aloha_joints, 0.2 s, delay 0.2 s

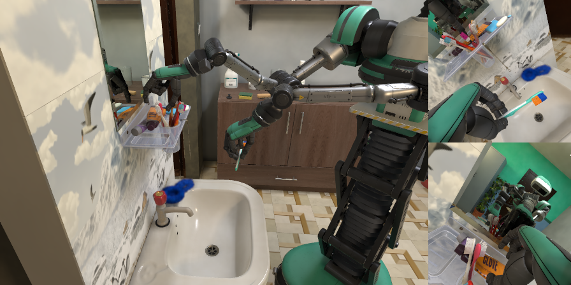R joints 50 18 -1 73 -16 -71 32, 675 -437 1208, 30 -22 -93, 70 -61 37, 32, tips 16 14 124, 15 79 125, 6 43 74, -10 40 66, -22 40 59. L joints 81 -14 -92 41 81 -46 5, 539 -227 1072, -1 0 -100, -61 79 0, 2, tips 15 -38 124, 24 -55 126, 7 -54 125, -10 -43 56, -22 -42 51. Torso joints 429. Camera 1052 258 1503, -57 -66 -48, -76 65 0
[1.411, -0.252, -1.612, 0.722, 1.416, -0.808, 0.095, 0.02, 0.015, -0.038, 0.124, 0.024, -0.055, 0.126, 0.007, -0.054, 0.125, -0.010, -0.043, 0.056, -0.022, -0.042, 0.051, 0.870, 0.310, -0.020, 1.267, -0.276, -1.246, 0.558, 0.34, 0.016, 0.014, 0.124, 0.015, 0.079, 0.125, 0.006, 0.043, 0.074, -0.010, 0.040, 0.066, -0.022, 0.040, 0.059, 0.429]

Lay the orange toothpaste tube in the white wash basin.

[1.411, -0.252, -1.612, 0.722, 1.416, -0.809, 0.094, 0.00, 0.017, -0.051, 0.120, 0.022, -0.048, 0.123, 0.006, -0.048, 0.122, -0.010, -0.043, 0.056, -0.021, -0.042, 0.051, 0.866, 0.308, -0.021, 1.241, -0.280, -1.218, 0.568, 0.34, 0.016, 0.014, 0.124, 0.015, 0.079, 0.125, 0.006, 0.043, 0.075, -0.010, 0.040, 0.066, -0.021, 0.040, 0.059, 0.429]
